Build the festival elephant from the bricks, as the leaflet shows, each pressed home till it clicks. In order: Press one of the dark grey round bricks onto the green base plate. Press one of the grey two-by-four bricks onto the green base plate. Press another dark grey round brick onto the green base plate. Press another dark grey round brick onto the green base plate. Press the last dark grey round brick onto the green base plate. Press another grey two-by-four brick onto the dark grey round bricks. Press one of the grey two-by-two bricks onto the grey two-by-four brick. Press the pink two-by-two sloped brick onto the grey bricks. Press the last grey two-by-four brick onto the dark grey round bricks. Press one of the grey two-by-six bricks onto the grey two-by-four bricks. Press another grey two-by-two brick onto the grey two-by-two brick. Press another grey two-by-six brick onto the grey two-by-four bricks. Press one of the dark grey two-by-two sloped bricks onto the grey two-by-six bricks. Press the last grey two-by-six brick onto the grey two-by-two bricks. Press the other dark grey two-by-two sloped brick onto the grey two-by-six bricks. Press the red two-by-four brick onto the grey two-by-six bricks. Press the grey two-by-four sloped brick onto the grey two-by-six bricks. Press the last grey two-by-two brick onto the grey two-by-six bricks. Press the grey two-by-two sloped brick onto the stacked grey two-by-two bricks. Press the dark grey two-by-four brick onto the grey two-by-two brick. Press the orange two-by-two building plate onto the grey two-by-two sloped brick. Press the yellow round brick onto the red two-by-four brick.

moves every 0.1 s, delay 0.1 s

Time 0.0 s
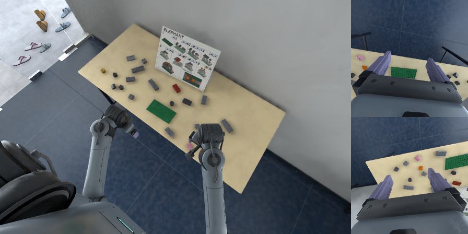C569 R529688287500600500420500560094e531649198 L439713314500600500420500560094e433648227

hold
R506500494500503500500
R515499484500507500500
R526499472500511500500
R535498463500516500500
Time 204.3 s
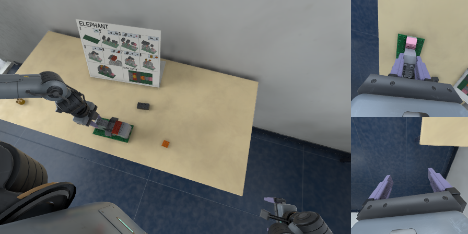C570 R596685217500600500506500600094e535649155 L410687311501600500523500597031e362566284

hold
hold
L500503499
L500499499500500500510
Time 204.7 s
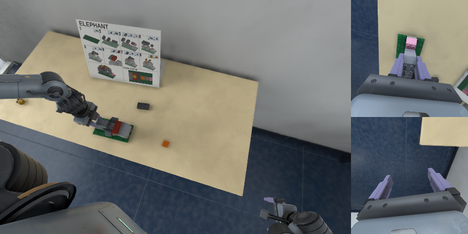C570 R596685217500600500506500600094e535650155 L410687311500600500523500597031e362567284

L500498500500500500508
hold
L500499501
hold
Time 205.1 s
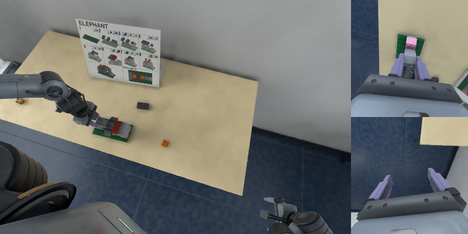C570 R596684217500600500506500600094e535649155 L409687311500600500523500597041e362566283

hold
L500499499500501500500
L500490500500502500500
L501481501500504500500
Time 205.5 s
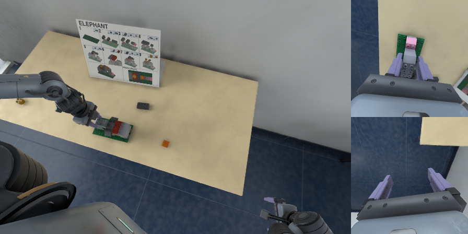C570 R596684217500600500506500600094e535649155 L409686311500600500524500597039e362566282

L506481504500509500500
L513486508500514500500
L525493515500520500500
L533498520500524500533
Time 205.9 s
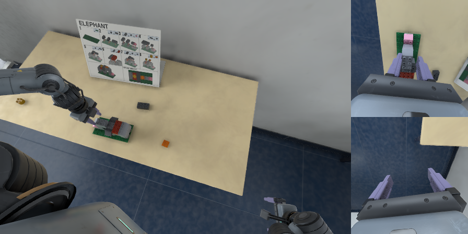C570 R596684217500600500506500600094e535649155 L415679315500600500544499590039e363566285

L537501522500526501500
L537502522500527501500
L537506522500527500500
L535511522500527500500
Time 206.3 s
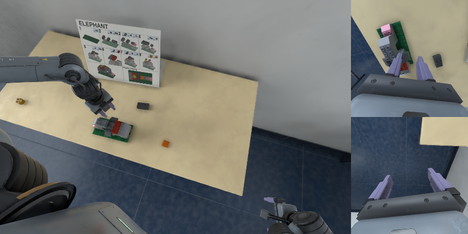C570 R596684217500600500506500600094e535649155 L432680325500600500576500565057e374571301

L535515521500527500500
L534518520500527500500e535508529
L532521519500526500500
L531521520501526500500
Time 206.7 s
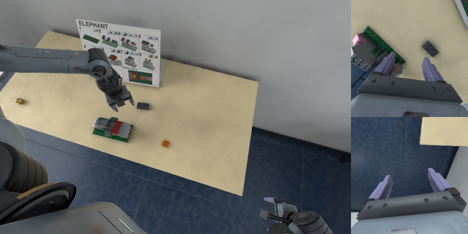C570 R596684217500600500506500600094e535650155 L447688334500600500596500528072e390575314

L530522517500526500500
L528521516500524499500
L519519512500518499500
L509516506500511500500
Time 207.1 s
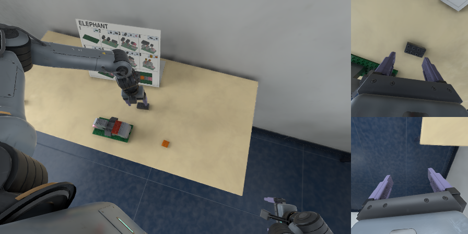C570 R597684217500600500506500600094e535649155 L458697341500600500600500493072e404580321

L503512502
L501508500501501500500
hold
hold
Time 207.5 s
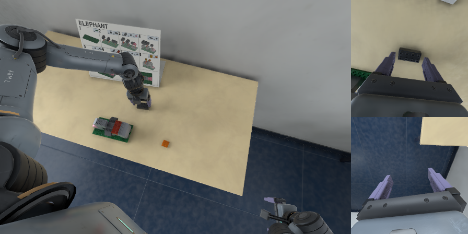C570 R596684217500600500506500600094e535649155 L459701341500600500599500489072e407582321

hold
L500502501
L500504500
L500505499
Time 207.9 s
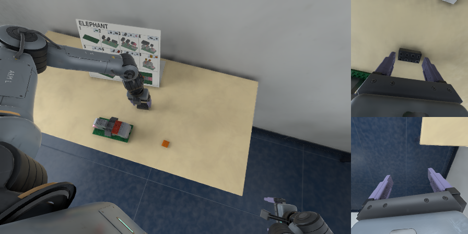C570 R596684217500600500506500600094e535649155 L459702341500600500599500489072e407583321

L499505499
L499504500
L500503500
hold
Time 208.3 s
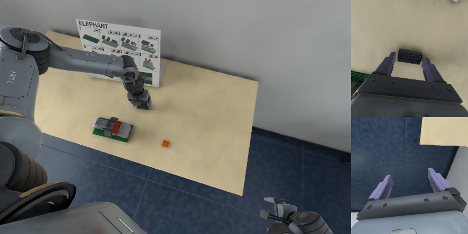C570 R596684217500600500506500600094e535649155 L459703341500600500599500489072e408584321

hold
L499500500500500500460
L499500500500500500460
L500500500500500500460
hold
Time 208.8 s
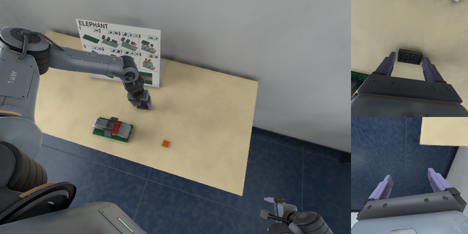C570 R596684217500600500506500600094e535649155 L459704341500600500599500489072e408584321

hold
L500500500500500500460
L500500500500500500490
L500500500500500500490
L500500500500500500490
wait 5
L499491499500495500500
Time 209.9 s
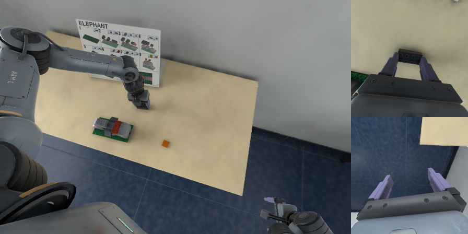C570 R596684217500600500506500600094e535649155 L459704341500600500599500489057e408584321

L496481496500489500500
L489475490500482500500
L484474484499476500500
L481474480499473500500
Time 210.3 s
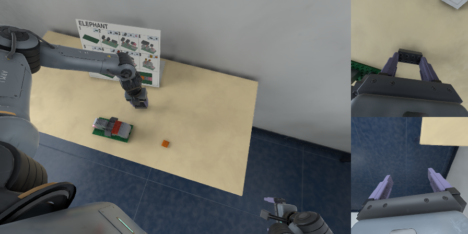C570 R596684217500600500506500600094e535649155 L454694337500600500599500515057e398579318

L480475478500473500500
L479476478500473500500
L479477478499472500500
L478478478499472500500
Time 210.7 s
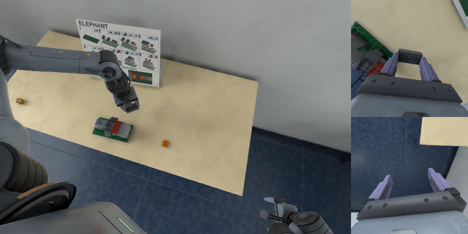C570 R596684217500600500506500600094e535649155 L445683327500600500584500555057e385574310

L478480477500473500500
L476483475500473500500
L475487473499473500500
L475493473499473500500
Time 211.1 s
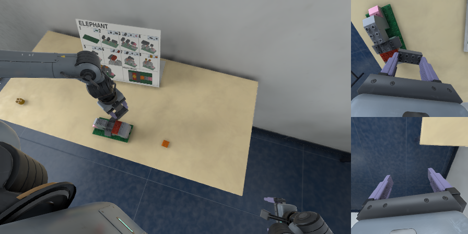C570 R596684217500600500506500600094e535650155 L436675318500600500558499581057e373570299

L476499474500474500500
L481506480500479500500e486496480
L488512488500485500500e493500490
L495512495e499502498
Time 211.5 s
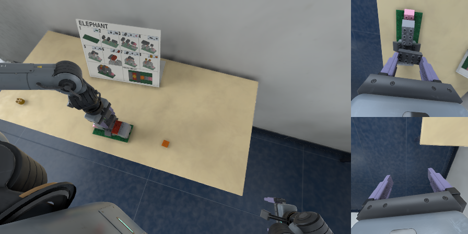C570 R596684217500600500506500600094e535650155 L427676307500600500526500596057e366568291

L499510500500498500500
L500507501
L500504500
L500503500
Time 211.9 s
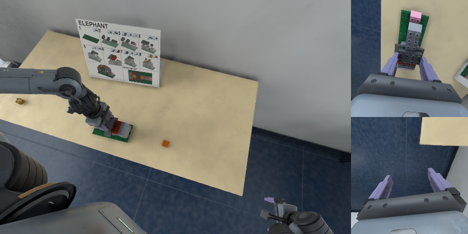C570 R596684217500600500506500600094e535649155 L427680307500600500522500598057e367568292

hold
hold
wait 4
L499501500
L498501500500501500500
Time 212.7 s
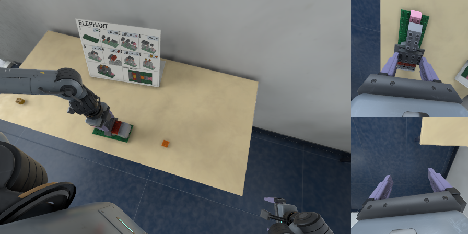C570 R596684217500600500506500600094e535649155 L426680307500600500523500597057e367568292

L499502499
L500502499
L500502500
L500503501
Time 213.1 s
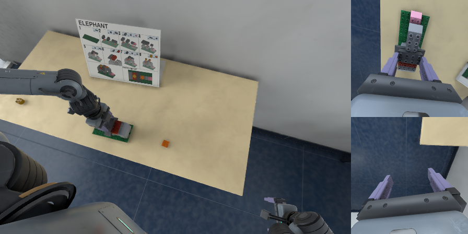C570 R596684217500600500506500600094e535649155 L426681307500600500523500597057e367568292

L500503500
L500503500
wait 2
L500505500
L500507500
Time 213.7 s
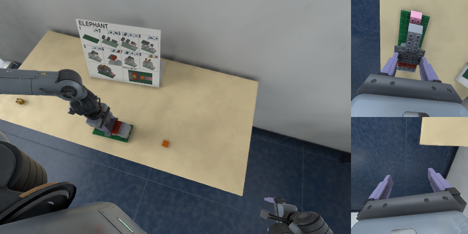C570 R596684217500600500506500600094e535649155 L426682307500600500523500597057e368568292

L500509500
L500509500
L500509499
hold
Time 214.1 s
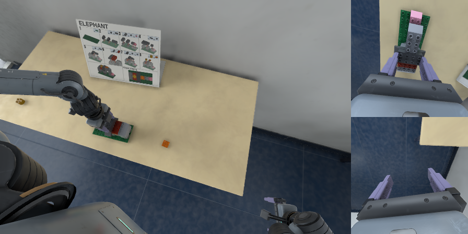C570 R596684217500600500506500600094e535650155 L426683307500600500523500597057e368569293

hold
L500503500
L500500500500500500510
L500499500500500500508
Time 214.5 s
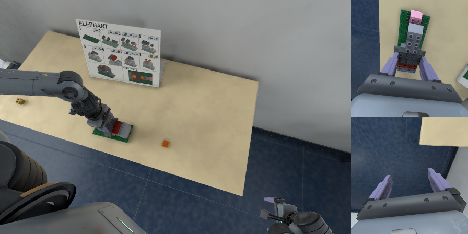C570 R596684217500600500506500600094e535650155 L426683307500600500523500597057e368569293

hold
hold
hold
hold
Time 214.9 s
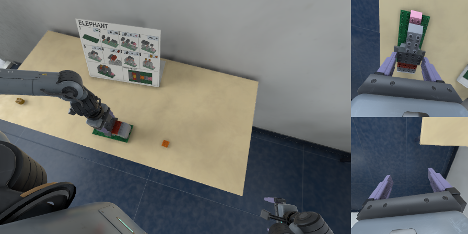C570 R596684217500600500506500600094e535649155 L426683307500600500523500597065e368569293

L500499500
L502492500
L506486499500501500500
L518489495
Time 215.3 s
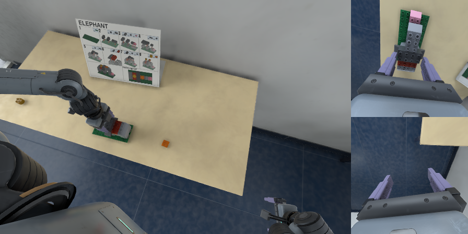C570 R596684217500600500506500600094e535649155 L427679307500600500524500597065e367568292

L531496491500502500500
L543502488500503500500
L550506486500503501482e545516545
L552510486500503501500
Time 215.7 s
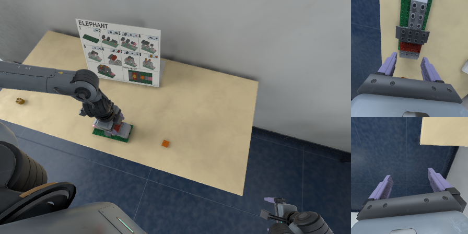C570 R596684217500600500506500600094e535649155 L445680302500600500527500596065e381574307

L551513487500504500500
L550517486499504500500
L550519486500503500500
L550519486500503499500e561519518
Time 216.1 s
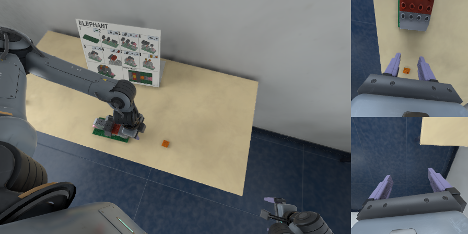C570 R596684217500600500506500600094e535649155 L470688295500600500533500594047e407583321

L549519486500503499500e558518512
L544519488500503500500
L538518489500503500500
L526516493
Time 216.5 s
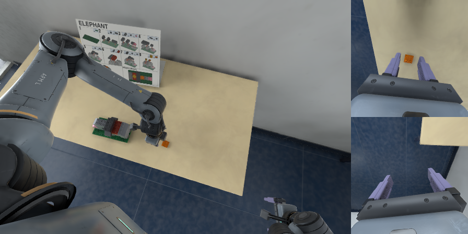C570 R596684217500600500506500600094e535649155 L487696291500600500537500593047e431592324

L514514497500501500500
L505511499
L501508500
hold
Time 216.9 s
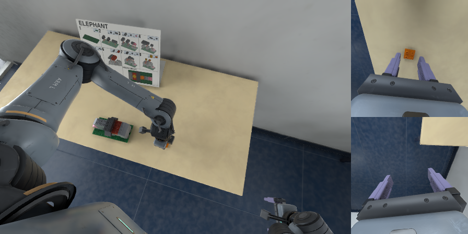C570 R596684217500600500506500600094e535649155 L491701290499600500537500593047e435595323

hold
hold
L500506500
L500512499500501500500
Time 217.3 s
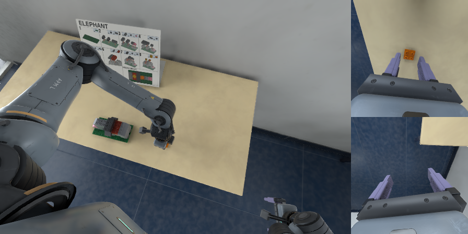C570 R596684217500600500506500600094e535649155 L491703290500600500538500593047e435596323

L500515499
L500514500
L499510500
L500506500
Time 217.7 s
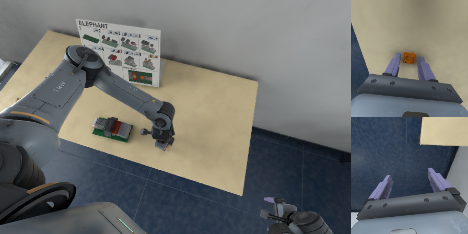C570 R596684217500600500506500600094e535649155 L491708290500600500538500592047e436599322

hold
hold
L500500500500500499460
L500500500500500499460
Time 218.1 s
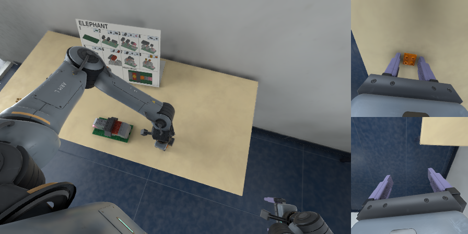C570 R596684217500600500506500600094e535649155 L491708290500600500538500592047e436600322

L499500500500500500460
L500500500
L500500500500500500462
hold
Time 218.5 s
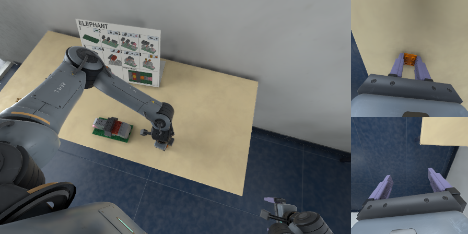C570 R596684217500600500506500600094e535649155 L491708290500600500538500592031e436600322

L500500500
hold
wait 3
L497491501
L492482502500499500500e492487505
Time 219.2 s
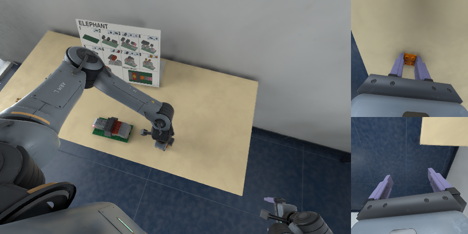C570 R596684217500600500506500600094e535649155 L490705290501600500538500592031e435599322

L478477506500498500500
L464475510500497501500
L454475513500497501500
L451475514500497500500
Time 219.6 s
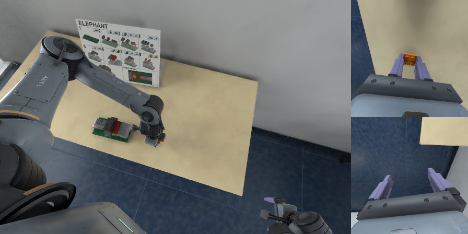C570 R596684217500600500506500600094e535650155 L476696294500600501535500594031e419590323

L450476513499497500500
L450476513499497500500
L450477514500497500500
L449478514500497500500
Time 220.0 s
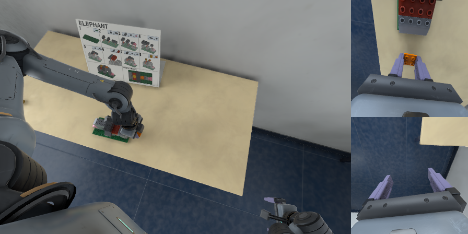C570 R596684217500600501506500600094e535649155 L454685300500600500530500595031e391578314

L447482514500497501500
L446485514500497501500
L448488514500497500500
L451491513500497500500e465485455
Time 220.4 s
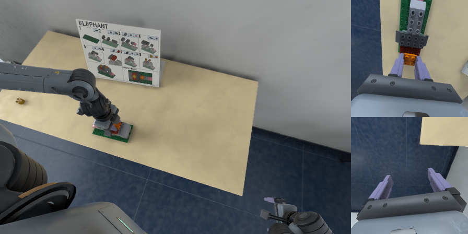C570 R596684217500600500506500600094e535649155 L431678306500600500526500597031e369569294

L461497510500497500500e476491466
L474503507e488496479
L487507504
L496508502
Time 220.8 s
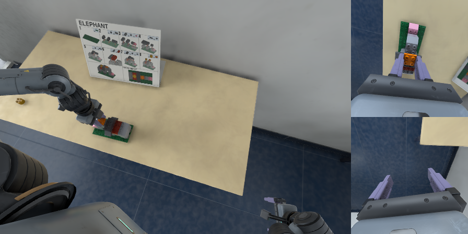C570 R596684217500600500506500600094e535649155 L418679309500600500523500597031e362566284

L500507501
hold
L500502500
hold
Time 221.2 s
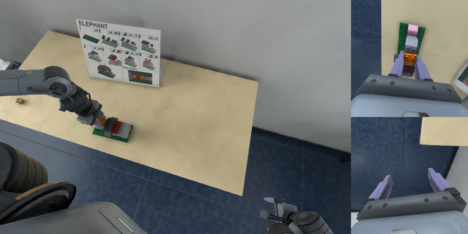C570 R596684217500600500506500600094e535649155 L418680309500600500523500597031e363567285

hold
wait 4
L500502499
L499504499
L499504499
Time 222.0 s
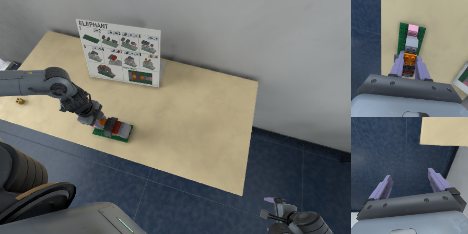C570 R596684217500600500506500600094e535649155 L418681309500600500523500597031e363567285

L500503500
L500504500
L500505500
L500506500
